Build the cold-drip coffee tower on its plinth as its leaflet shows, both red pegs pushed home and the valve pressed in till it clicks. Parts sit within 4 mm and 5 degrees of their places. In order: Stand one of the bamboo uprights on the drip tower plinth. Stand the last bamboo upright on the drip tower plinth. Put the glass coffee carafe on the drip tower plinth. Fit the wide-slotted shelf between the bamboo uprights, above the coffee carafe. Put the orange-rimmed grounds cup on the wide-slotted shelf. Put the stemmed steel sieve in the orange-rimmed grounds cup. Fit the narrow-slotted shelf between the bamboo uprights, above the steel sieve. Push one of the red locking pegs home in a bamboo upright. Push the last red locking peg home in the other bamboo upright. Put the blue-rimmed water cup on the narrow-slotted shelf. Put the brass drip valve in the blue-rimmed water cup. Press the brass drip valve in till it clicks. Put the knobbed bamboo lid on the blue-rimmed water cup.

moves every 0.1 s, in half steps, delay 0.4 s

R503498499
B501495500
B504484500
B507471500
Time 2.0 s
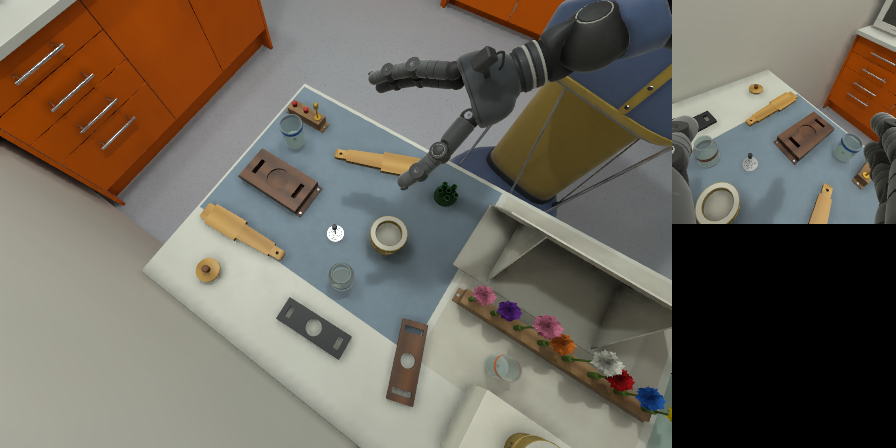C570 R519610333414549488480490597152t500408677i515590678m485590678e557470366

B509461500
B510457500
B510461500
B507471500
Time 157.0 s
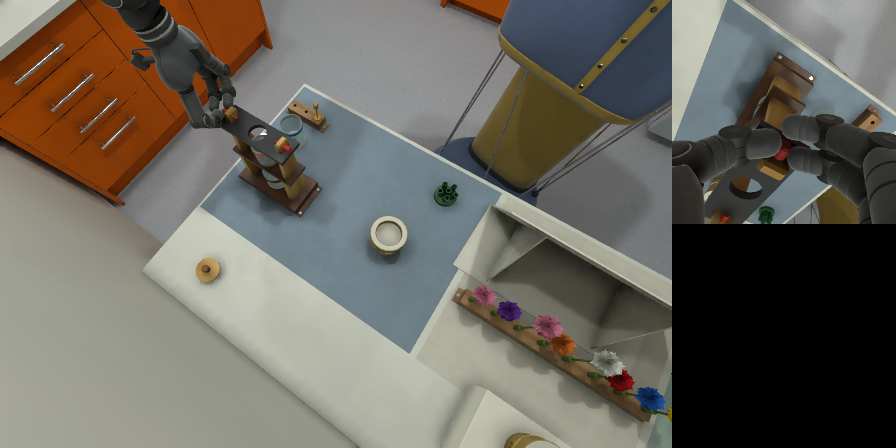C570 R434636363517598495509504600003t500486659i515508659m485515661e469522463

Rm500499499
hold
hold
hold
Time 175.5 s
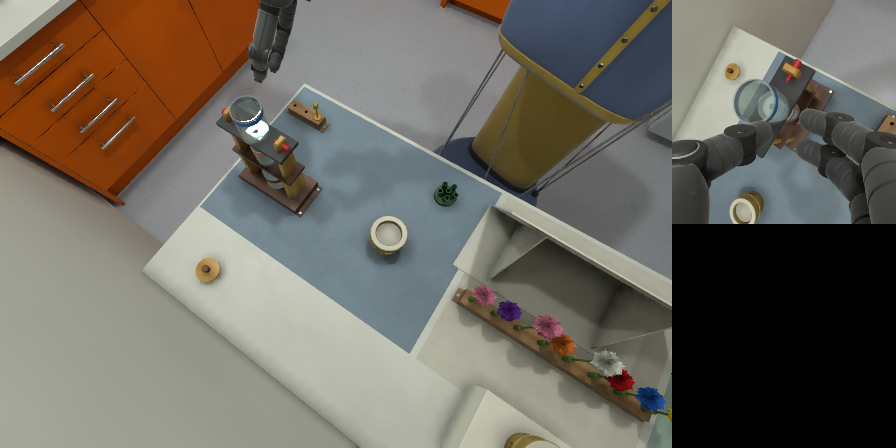C570 R464609367462589473515534593019t500479675i515521677m485521677e479515494

R514528533485534489500i500501501e503530536
R515530531486534488500
R515530531486532488500
R512532532487532486500
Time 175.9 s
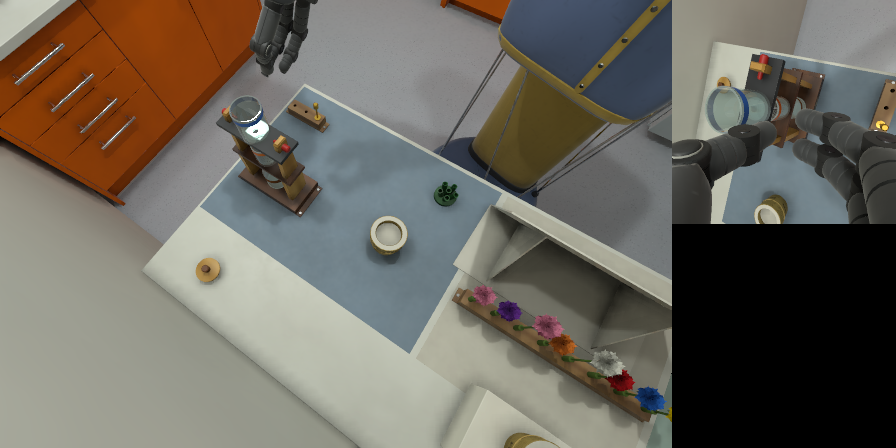C570 R467614374462589473540542581017t500481676i515520677m485519678e478521500

R512532532486532485500
R513532530484532484500
R513534530485532482500
R513534530486530480500
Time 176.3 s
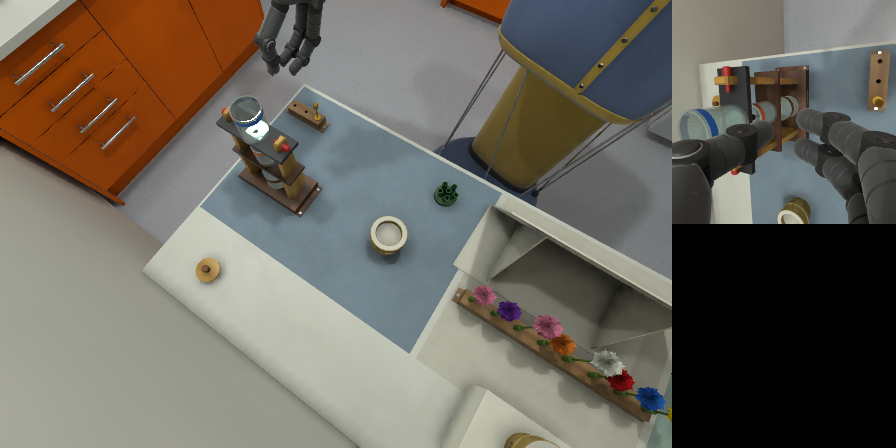C570 R469621380463589473562545564020t500478677i515521678m485520678e479527507

R511534529486528480500e515554554
R511536529487528479500
R510536526486528476500
R511536525487526474500
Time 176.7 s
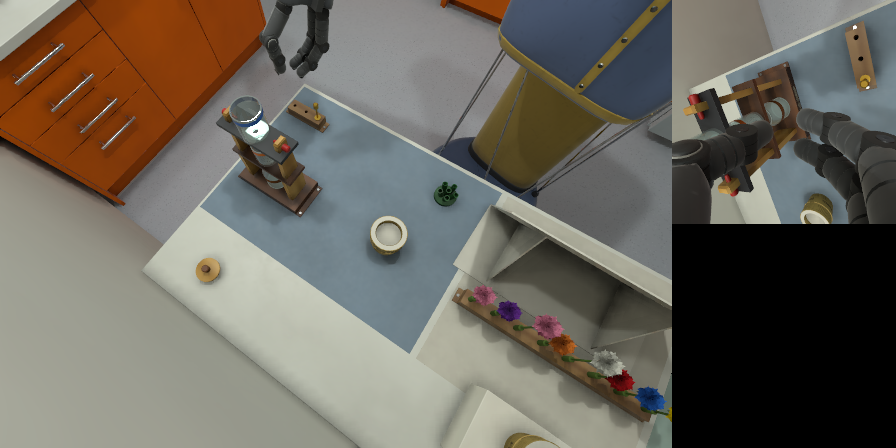C570 R471629387468590471580543542020t500478677i515521678m485520678e480538517

R510536524487524474500e522580558
R508536523488524473500
R508538523489524471500
R508536518489522471500
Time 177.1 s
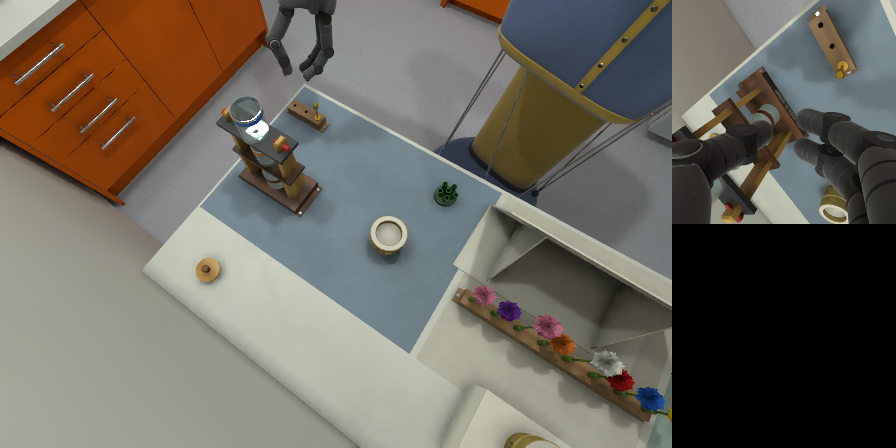C570 R473637393476591467593532520020t500478677i515521678m485520678e483549527

R507536516490520469500
R507538513493518468500
R507540513493518468500
R505540507493516468500
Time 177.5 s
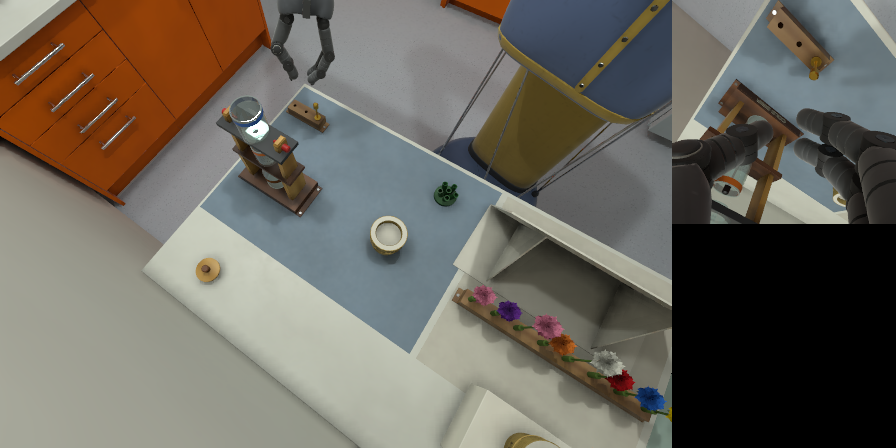C570 R475646397488592463599513501020t500478677i515521678m485521678e488561537

R504536505495516472500
R504528500496510479500
R504518497497506485500
R503508499
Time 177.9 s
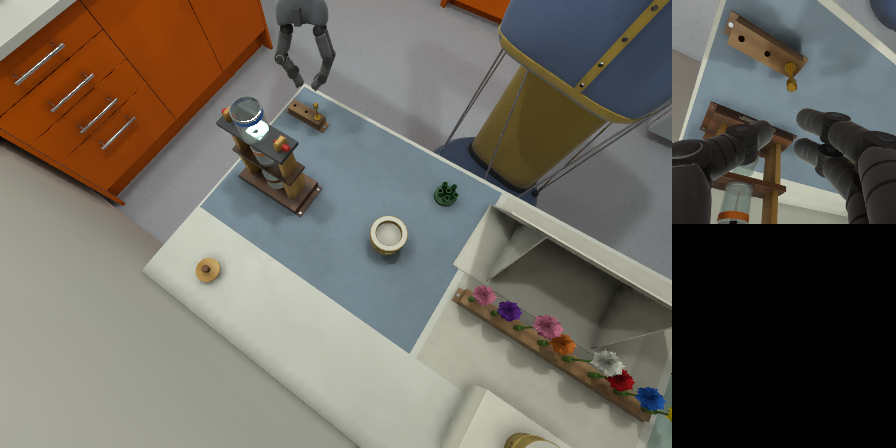C570 R477654400503591458599490487020t500478677i515521678m485521678e492568542

hold
hold
R505510496
R505526491e493510496
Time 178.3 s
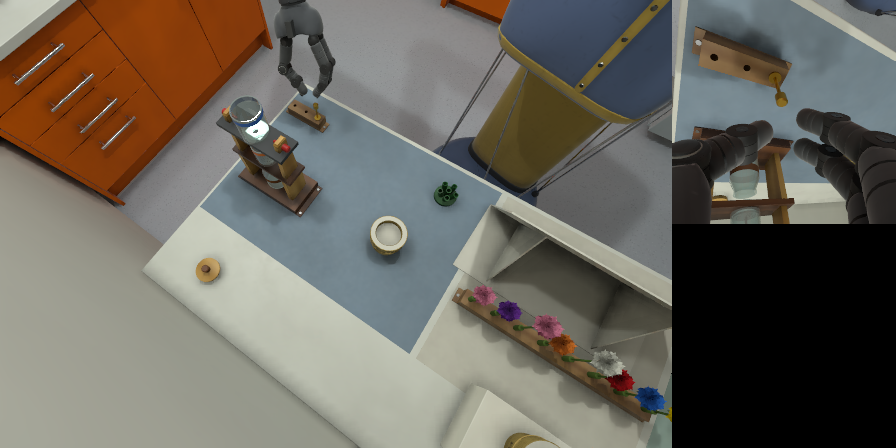C570 R477660400513588455595476481020t500478677i515521678m485521678e492569543

R504538489e491514492
R505542487e490512490
R504534489e492506491
R504524493e496504495
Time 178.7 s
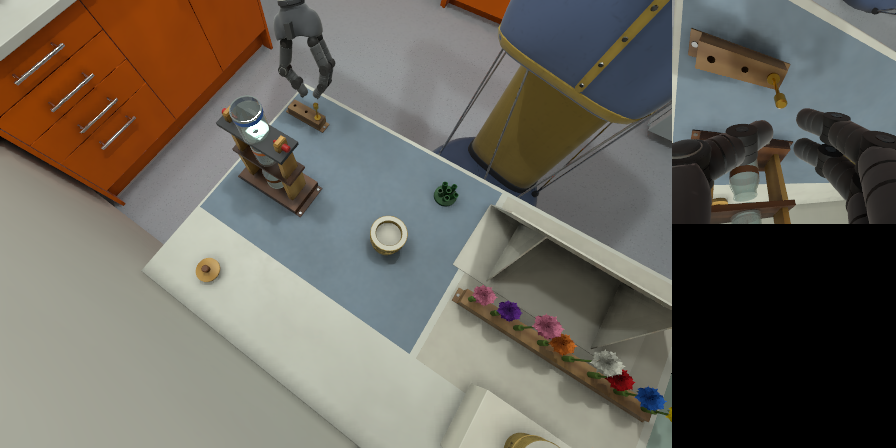C570 R477662399513588455595476481020t500478677i515521678m485521678e491570542

Re502500501
hold
R503496499
Rt500504500i500496500m500495500
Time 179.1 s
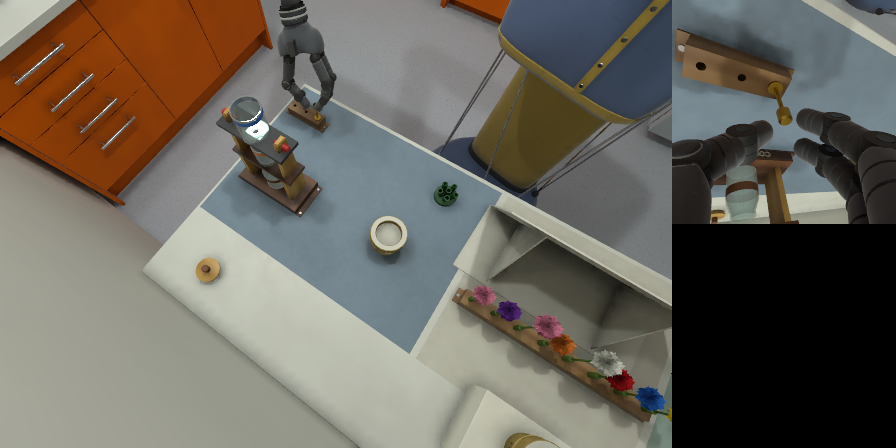C570 R478670397514588455595476481020t500478677i515521678m485521678e489571539

Rt500505500i500495500
Rt500505500i500495500m500495500
Rt500505500i500495500m500494500
Rt500505500i500495500m500495500
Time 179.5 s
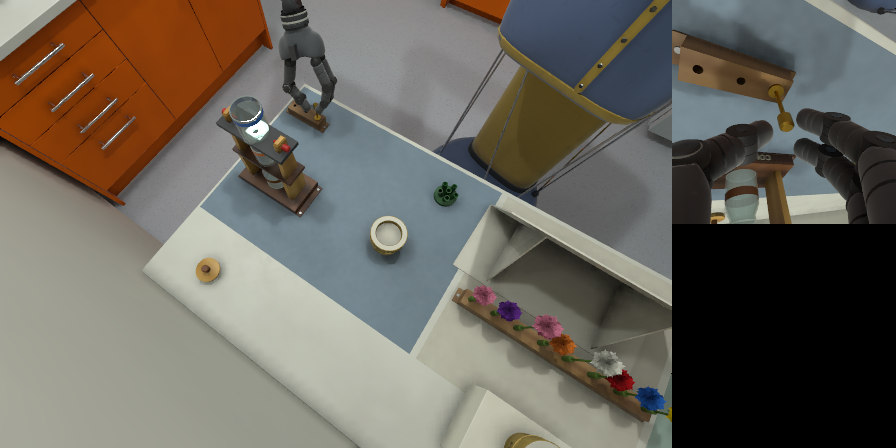C570 R478672397513588455595476481020t500478677i515521678m485521678e489571539

Rt500505500i500495500m500494500
Rt500500499i500500499m500494500
Rt500502499i500497499m500499499
Rt500505498i500495498m500498499
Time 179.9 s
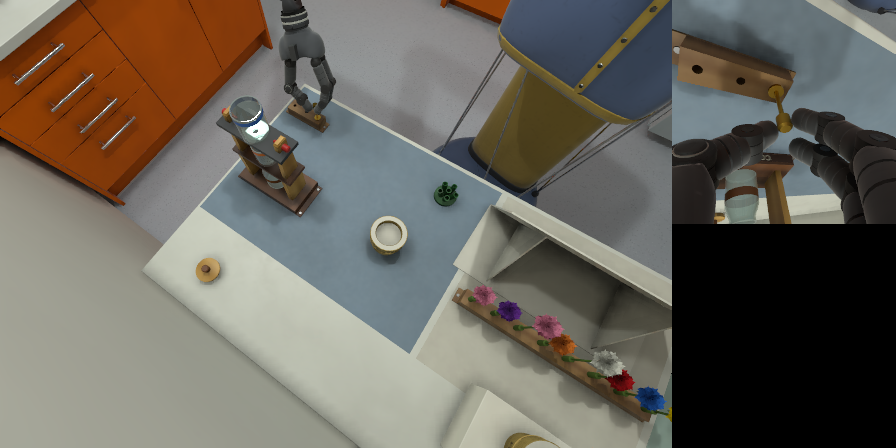C570 R478672397513588455595476481008t500484677i515515678m485514678e489571539

Rt500508497i500493498m500497498
R503496499t500508497i500493497
R503488499i500492497
R503478499
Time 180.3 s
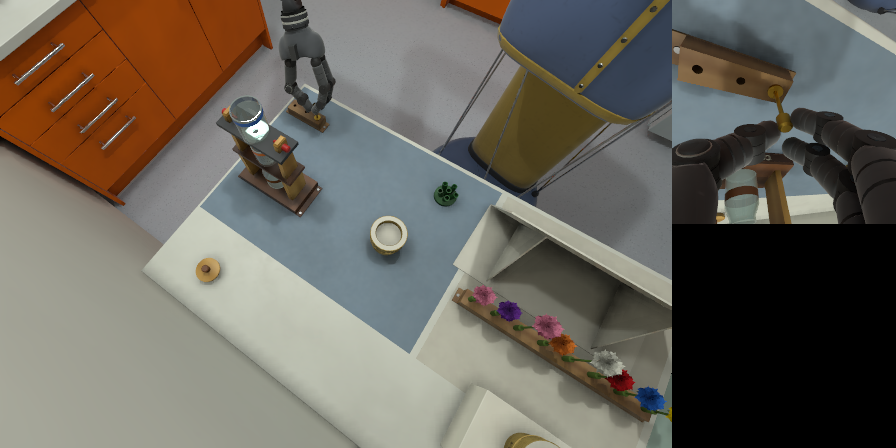C570 R478672397513588455595476481004t500485677i515515679m485509678e489571539

R502472501t500506498
R503472502
R504472500
R503468499
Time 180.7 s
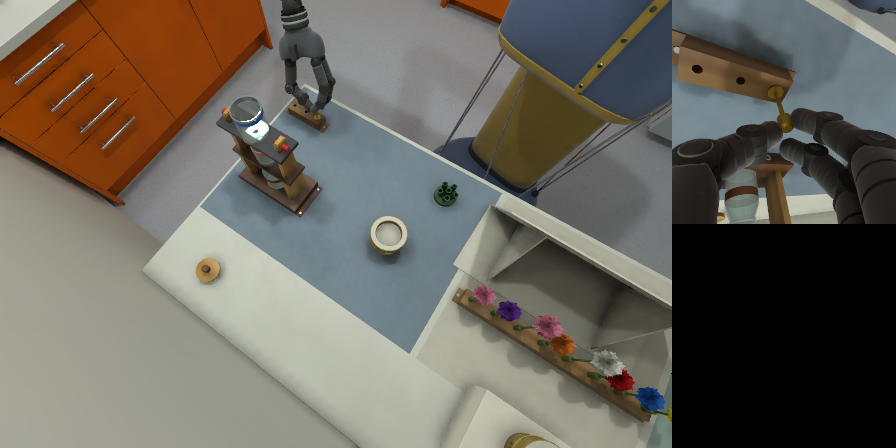C570 R478670397513588455595476481001t500487676i515515678m485506677e489571539

R503466499
R503468499
R504480497
R503492499
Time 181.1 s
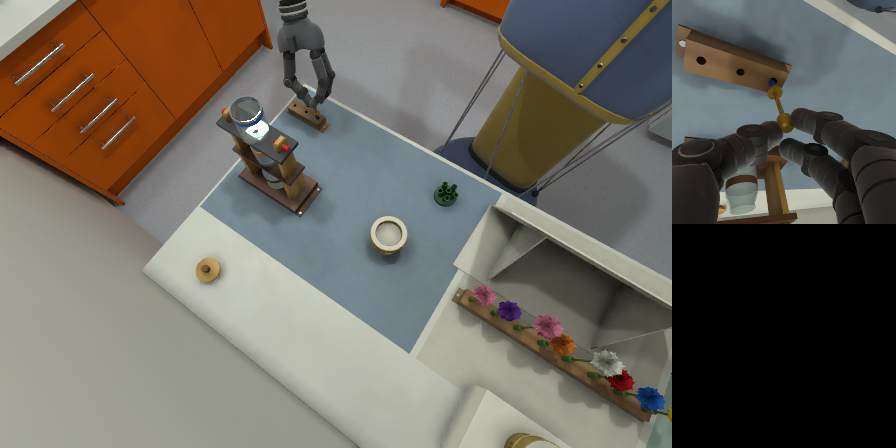C570 R478665397513588455595476481001t500488676i515515679m485506676e490570540

hold
hold
R504486500503506504500
R505472498507510508500
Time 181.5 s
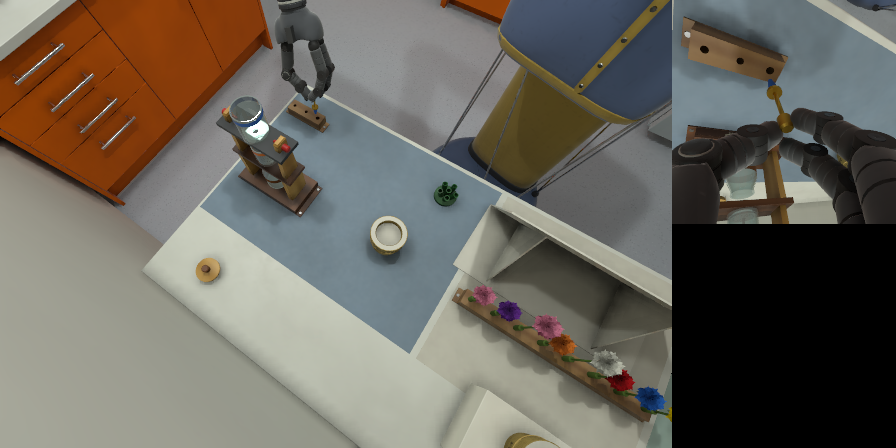C570 R478660397513588455595476481001t500488676i515515679m485506676e490570540

R505458491508516514500
R504448489513520519500
R502442485513524521500
R500440479515526522500e463444443
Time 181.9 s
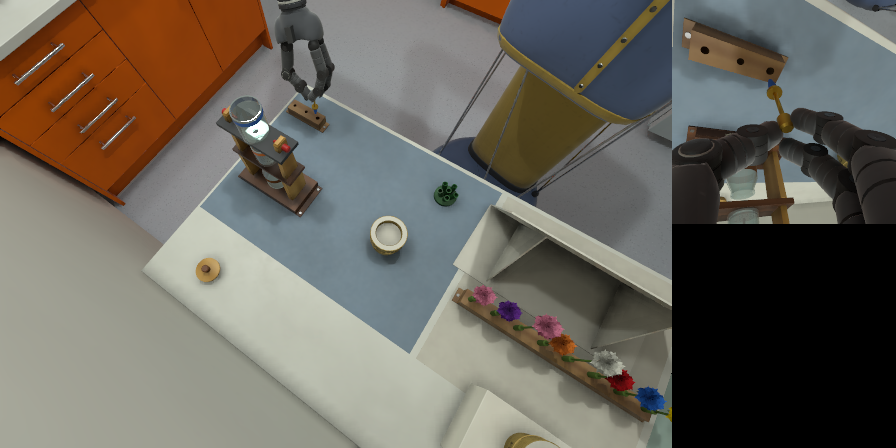C570 R478659397511589456595478478001t500488676i515515679m485506676e490569540

R499442477515528522500e458430424
R500442472514528524500e456422411
R499442469512530523500
R497440469512530523500
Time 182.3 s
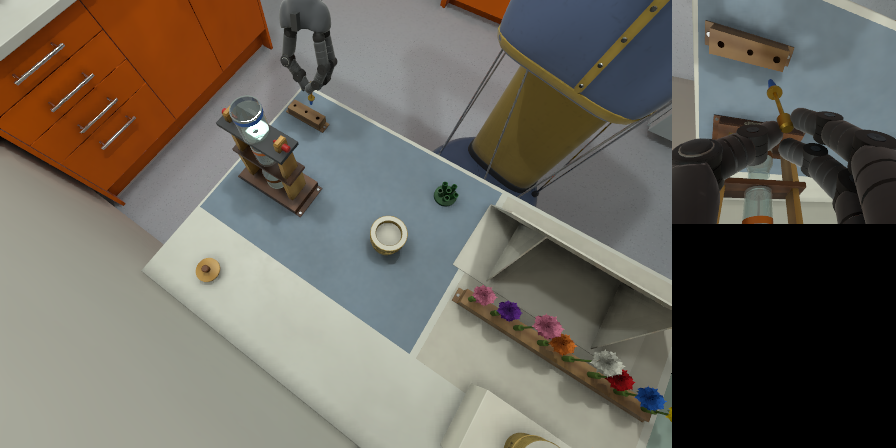C570 R477649395493592463592492463001t500488676i515515679m485506676e484561531

R495442468512528520500
R494446467508526518500e484408390
R492444466506526517500e501386393
R489436462505528516500e518368391
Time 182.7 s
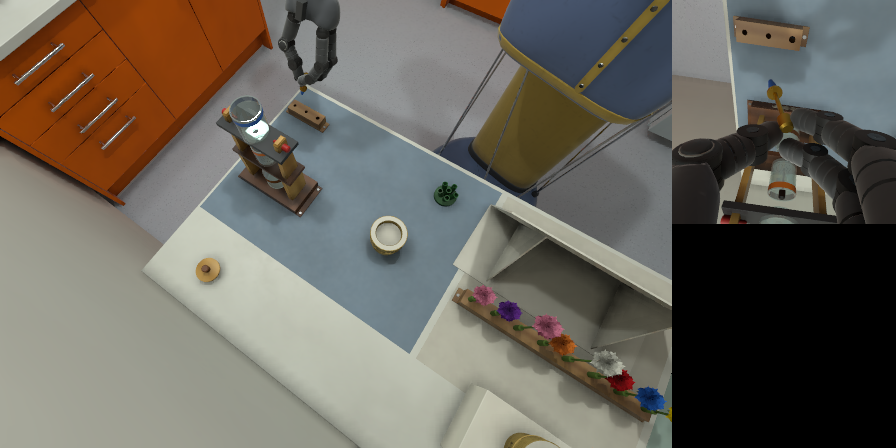C570 R475637390471592475582511444001t500488676i515515679m485506676e475544510

R486428455503530515500e533364392
R481420448498532512500e551360405
R475412442492532507500e569362426
R470410439486528501500e567388462
